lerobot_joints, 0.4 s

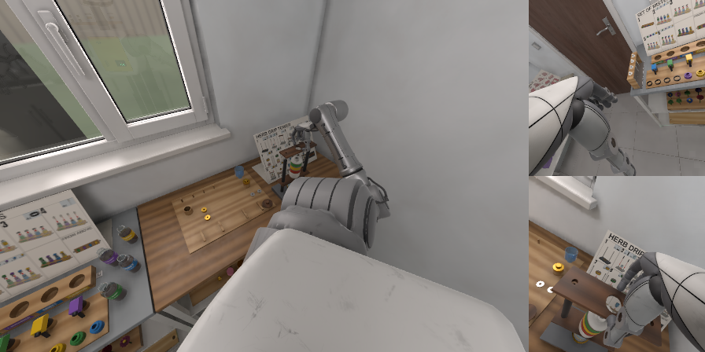R joints -26 43 64 109 61 -89 2, 217 -774 293, 6 11 -99, 84 -55 -1, 29, tips 14 19 123, 17 79 124, 7 48 68, -11 46 61. L joints -3 56 28 134 61 -96 22, 451 510 372, 0 0 -100, -100 0 0, 104, tips 9 10 133, 25 -112 135, 6 -113 135, -11 -113 131. Torso joints 812. Base. Head -66 44. Camera 85 -76 774, 29 -66 -70, -91 -40 0
{"right_j1.pos": -26.4, "right_j2.pos": 42.7, "right_j3.pos": 64.2, "right_j4.pos": 109.0, "right_j5.pos": 61.2, "right_j6.pos": -88.6, "right_j7.pos": 2.2, "right_grip.pos": 28, "right_thumb_x.pos": 14.3, "right_thumb_y.pos": 18.6, "right_thumb_z.pos": 123.3, "right_index_x.pos": 17.3, "right_index_y.pos": 79.5, "right_index_z.pos": 124.1, "right_middle_x.pos": 7.0, "right_middle_y.pos": 48.3, "right_middle_z.pos": 68.1, "right_ring_x.pos": -10.8, "right_ring_y.pos": 46.4, "right_ring_z.pos": 60.6, "left_j1.pos": -3.0, "left_j2.pos": 55.9, "left_j3.pos": 28.2, "left_j4.pos": 134.1, "left_j5.pos": 60.6, "left_j6.pos": -96.0, "left_j7.pos": 22.0, "left_grip.pos": 100, "left_thumb_x.pos": 8.8, "left_thumb_y.pos": 10.0, "left_thumb_z.pos": 133.1, "left_index_x.pos": 24.9, "left_index_y.pos": -112.4, "left_index_z.pos": 134.9, "left_middle_x.pos": 6.5, "left_middle_y.pos": -112.6, "left_middle_z.pos": 135.3, "left_ring_x.pos": -11.3, "left_ring_y.pos": -113.3, "left_ring_z.pos": 131.3, "t1.pos": 811.8, "forward.pos": 0.0, "left.pos": 0.0, "turn_left.pos": 0.0, "pan.pos": -66.1, "tilt.pos": 44.1}

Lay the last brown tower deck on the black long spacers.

{"right_j1.pos": -26.3, "right_j2.pos": 41.8, "right_j3.pos": 63.4, "right_j4.pos": 108.9, "right_j5.pos": 60.5, "right_j6.pos": -87.7, "right_j7.pos": 1.6, "right_grip.pos": 14, "right_thumb_x.pos": 15.3, "right_thumb_y.pos": 30.5, "right_thumb_z.pos": 121.5, "right_index_x.pos": 18.8, "right_index_y.pos": 67.5, "right_index_z.pos": 120.6, "right_middle_x.pos": 7.0, "right_middle_y.pos": 48.4, "right_middle_z.pos": 68.6, "right_ring_x.pos": -10.8, "right_ring_y.pos": 46.5, "right_ring_z.pos": 60.6, "left_j1.pos": -3.0, "left_j2.pos": 55.8, "left_j3.pos": 28.2, "left_j4.pos": 134.1, "left_j5.pos": 60.6, "left_j6.pos": -95.9, "left_j7.pos": 22.0, "left_grip.pos": 100, "left_thumb_x.pos": 8.8, "left_thumb_y.pos": 10.0, "left_thumb_z.pos": 133.1, "left_index_x.pos": 24.9, "left_index_y.pos": -112.4, "left_index_z.pos": 134.9, "left_middle_x.pos": 6.5, "left_middle_y.pos": -112.6, "left_middle_z.pos": 135.3, "left_ring_x.pos": -11.3, "left_ring_y.pos": -113.3, "left_ring_z.pos": 131.3, "t1.pos": 811.8, "forward.pos": 0.1, "left.pos": 0.2, "turn_left.pos": 0.0, "pan.pos": -66.1, "tilt.pos": 44.1}
